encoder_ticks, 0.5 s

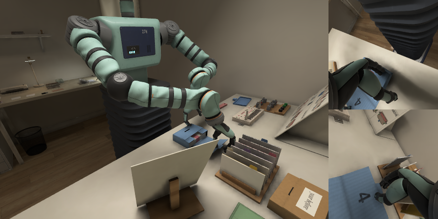R joints 57 12 -62 59 59 -68 52, 526 16 35, -17 -8 -98, 89 42 -19, 21, tips 13 26 103, 18 57 105, 4 60 105. L joints 42 34 -60 107 88 -101 -6, 342 93 62, 15 42 -90, 26 86 44, 60, tips 13 -3 104, 18 -76 105, 3 -76 105. Torso joints 334. Base. Camera 749 -455 422, -69 60 -41, 68 73 -6
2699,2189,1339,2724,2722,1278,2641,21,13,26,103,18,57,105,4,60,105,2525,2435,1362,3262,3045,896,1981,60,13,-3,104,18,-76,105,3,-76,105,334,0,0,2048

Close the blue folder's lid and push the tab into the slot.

2700,2173,1336,2688,2723,1296,2616,26,13,20,104,18,59,105,4,59,105,2523,2432,1356,3255,3034,895,1978,63,13,-4,104,18,-82,105,3,-76,106,334,0,0,2048
